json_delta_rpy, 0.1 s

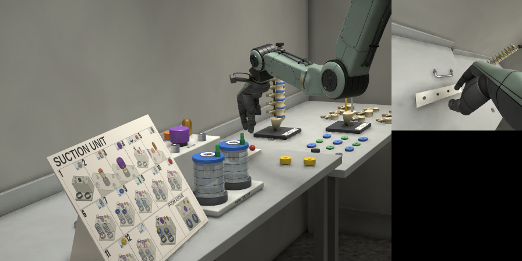R 559 -411 120, -1 1 -100, 56 -83 -1, 17, tips 19 31 149, 20 81 150, 8 53 89, -13 48 80. Base. Camera -27 1564 568, 35 -91 -22, -93 -35 -4

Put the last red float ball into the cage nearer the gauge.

{"arm": {"position": {"x": 2.1, "y": -19.6, "z": -8.6}, "rotation": {"roll": 0.4, "pitch": -0.1, "yaw": 0.5}}}
